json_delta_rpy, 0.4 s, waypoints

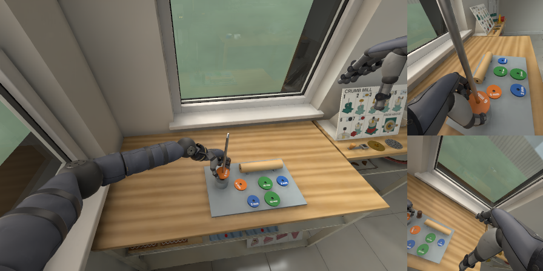R 470 -390 526, 0 0 -100, 100 0 0, 96, tips 15 -12 123, 21 106 124, 4 106 125, -13 107 122, -28 104 102. L 535 -105 112, -30 -32 -90, -71 71 -2, 35, tips 15 -11 124, 15 -76 125, 6 -44 70, -10 -41 63, -21 -40 57. Base. Camera 132 -4 727, 71 -3 -70, -5 -100 0

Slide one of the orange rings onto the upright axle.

{"right": {"position": {"x": 0.2, "y": 0.1, "z": 0.0}, "index": {"index_x": 1.0, "index_y": 0.0, "index_z": 0.0}, "middle": {"middle_x": 1.0, "middle_y": 0.0, "middle_z": 0.0}, "ring": {"ring_x": 0.0, "ring_y": -20.0, "ring_z": 1.0}, "little": {"little_x": 1.0, "little_y": -8.0, "little_z": 4.0}}, "left": {"position": {"x": 0.2, "y": 0.7, "z": -0.3}, "rotation": {"roll": -0.1, "pitch": 0.0, "yaw": 0.0}, "grip": 0.20, "thumb": {"thumb_x": 0.2, "thumb_y": -3.1, "thumb_z": 0.0}, "index": {"index_x": -0.4, "index_y": 3.6, "index_z": -0.7}, "middle": {"middle_x": 0.0, "middle_y": 0.0, "middle_z": -0.1}, "ring": {"ring_x": -0.1, "ring_y": -0.1, "ring_z": -0.2}, "little": {"little_x": 0.4, "little_y": 0.0, "little_z": 0.0}}, "base": {"forward": -0.2, "left": 0.0, "turn_left": 0.0}}
